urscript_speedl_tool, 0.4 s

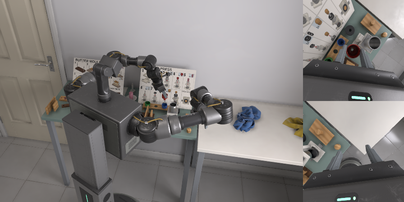R 335 1215 1330, 22 95 21, 71 -1 -71, 72. L 111 1170 1580, 40 91 9, 22 0 -98, 40. Base. Camera 1368, 1 61 79, 100 -1 0

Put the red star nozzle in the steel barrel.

speedl(in_tool([0.000, 0.000, 0.000, 0.00, 0.00, 0.00]), a=5) # right
rq_move(88) # right
speedl(in_tool([0.087, 0.125, -0.019, -0.10, 0.00, 0.23]), a=5) # left
rq_move(254) # left
set_base([0.000, 0.000, 0.000])
